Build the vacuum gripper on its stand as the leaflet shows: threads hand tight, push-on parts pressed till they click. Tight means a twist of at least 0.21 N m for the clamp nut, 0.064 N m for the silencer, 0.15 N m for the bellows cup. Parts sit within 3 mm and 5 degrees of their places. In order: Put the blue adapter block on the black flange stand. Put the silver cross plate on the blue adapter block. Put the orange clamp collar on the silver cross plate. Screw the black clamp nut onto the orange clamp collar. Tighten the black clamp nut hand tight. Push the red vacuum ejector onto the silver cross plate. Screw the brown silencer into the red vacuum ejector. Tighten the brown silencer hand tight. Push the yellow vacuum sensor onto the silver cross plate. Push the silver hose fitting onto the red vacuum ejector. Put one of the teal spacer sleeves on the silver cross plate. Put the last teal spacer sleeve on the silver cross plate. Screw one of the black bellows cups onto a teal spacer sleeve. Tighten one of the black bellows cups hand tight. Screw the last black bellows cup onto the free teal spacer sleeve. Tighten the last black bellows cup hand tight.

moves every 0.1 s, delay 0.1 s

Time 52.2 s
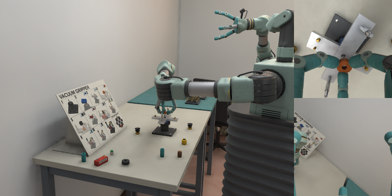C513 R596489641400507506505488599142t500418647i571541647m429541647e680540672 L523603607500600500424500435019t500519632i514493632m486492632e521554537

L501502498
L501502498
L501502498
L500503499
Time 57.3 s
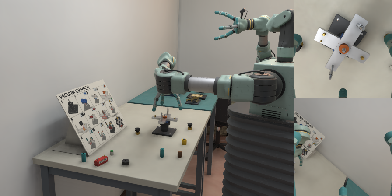C513 R596489641400507506505488599142t500418647i571541647m429541647e680540672 L524593607499600500424500435142t500582647i571459647m429459647e521547537

L500494497500499500500t500487500i492505500m507504500
L498486494500498500500i490506500m510506500
L494481485500496500500t500489500i490506500m509505500
L488482472500495500500t500494499i491505499m509505499
L481489459500493500500t500495500i490505500m509505500
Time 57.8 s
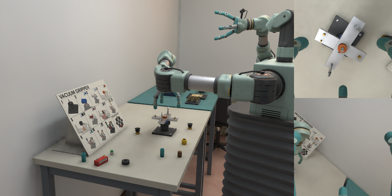C513 R596489641400507506505488599142t500418647i571541647m429541647e680540672 L522589603499600500426499433120t500568647i559466647m441466647e519544534

L476498448500492500500t500495500i490506500m509505500
L473506442500491500500t500494500i490506500m510506500
L472512439500491500500t500493500i490506500m509506500
L472515440500491500500t500492500i490506500m510506500e489517444
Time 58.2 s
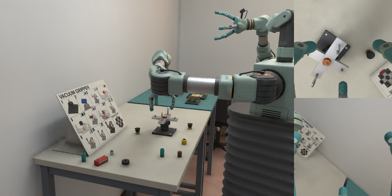C513 R595489641400507506505488599142t500418647i571541647m429541647e680540672 L513590586499600500433500426096t500560647i546473647m453473647e513546517

L472516440500491499500t500492500i490506500m510506500e492517446
L472517440500490499500t500492500i490506500m510506500
L472516440500490500500t500492500i490506500m510506500
L472516440500490500500t500492500i489506500m511506500
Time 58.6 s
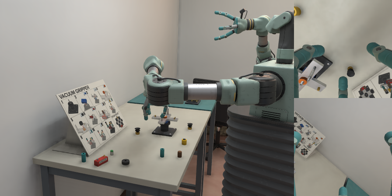C513 R595490641400507506505488599142t500418647i571541647m429541647e679540672 L505595569500600501440500420075t500551647i536479647m463479647e511550502

L472516440499491500500t500489500i495503500m506503500
L472517439499491500500t500488500i496503500m505503500
L472516440500491500500t500488500i498501500m503502500
L472516440500491500500t500498499i495503499m505503499
